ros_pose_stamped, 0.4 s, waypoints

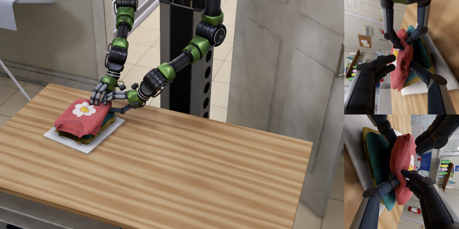R 484 -101 71, 94 5 -34, 34 2 94, 0, tips 0 -8 144, 12 6 147, -12 5 148. L 483 -29 87, 48 -83 -29, -28 17 -94, 25, tips 0 22 146, 12 -21 146, -12 -21 147. Base. Camera 1855 1087 1293, -70 -41 -58, -51 86 1
right_pose: {position: {x: 0.4844, y: -0.1011, z: 0.0706}, orientation: {x: 0.564, y: 0.592, z: 0.417, w: 0.397}}
right_gripper: {position: 0.0000}
right_thumb: {thumb_x: 0.0000, thumb_y: -0.0084, thumb_z: 0.1439}
right_index: {index_x: 0.0115, index_y: 0.0059, index_z: 0.1469}
right_middle: {middle_x: -0.0115, middle_y: 0.0055, middle_z: 0.1478}
left_pose: {position: {x: 0.4828, y: -0.0290, z: 0.0866}, orientation: {x: -0.271, y: 0.756, z: -0.585, w: 0.109}}
left_gripper: {position: 0.0254}
left_thumb: {thumb_x: 0.0000, thumb_y: 0.0218, thumb_z: 0.1458}
left_index: {index_x: 0.0115, index_y: -0.0207, index_z: 0.1464}
left_middle: {middle_x: -0.0115, middle_y: -0.0207, middle_z: 0.1465}
base: {forward: 0.0000, left: 0.0000, turn_left: 0.000}

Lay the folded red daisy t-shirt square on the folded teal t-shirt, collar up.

right_pose: {position: {x: 0.4844, y: -0.1009, z: 0.0702}, orientation: {x: 0.564, y: 0.592, z: 0.417, w: 0.398}}
right_thumb: {thumb_x: 0.0000, thumb_y: 0.0223, thumb_z: 0.1242}
right_index: {index_x: 0.0115, index_y: -0.0202, index_z: 0.1316}
right_middle: {middle_x: -0.0115, middle_y: -0.0232, middle_z: 0.1308}
left_pose: {position: {x: 0.4420, y: 0.0412, z: 0.0979}, orientation: {x: -0.272, y: 0.756, z: -0.586, w: 0.109}}
left_gripper: {position: 0.0251}
left_thumb: {thumb_x: 0.0000, thumb_y: 0.0216, thumb_z: 0.1458}
left_index: {index_x: 0.0115, index_y: -0.0205, index_z: 0.1464}
left_middle: {middle_x: -0.0115, middle_y: -0.0206, middle_z: 0.1466}
base: {forward: 0.0001, left: -0.0001, turn_left: 0.000}
